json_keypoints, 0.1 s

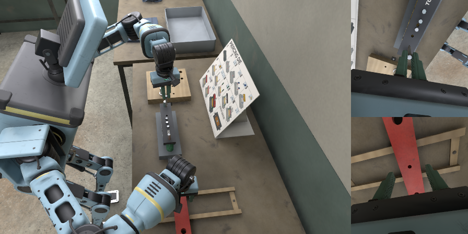R 496 -340 895, 0 0 -100, -100 0 0, 66. L 485 64 1033, 0 0 -100, -98 -18 0, 10. Base. Camera 446 -709 1757, 7 66 -75, 99 -11 -1
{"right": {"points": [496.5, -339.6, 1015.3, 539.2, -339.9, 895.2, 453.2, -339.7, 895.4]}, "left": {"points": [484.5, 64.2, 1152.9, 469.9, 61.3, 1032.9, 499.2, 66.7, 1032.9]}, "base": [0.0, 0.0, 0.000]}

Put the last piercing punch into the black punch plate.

{"right": {"points": [496.7, -339.1, 1015.2, 539.4, -339.4, 895.1, 453.4, -339.2, 895.3]}, "left": {"points": [481.9, 47.3, 1129.0, 472.2, 44.6, 1009.0, 491.9, 48.2, 1009.0]}}
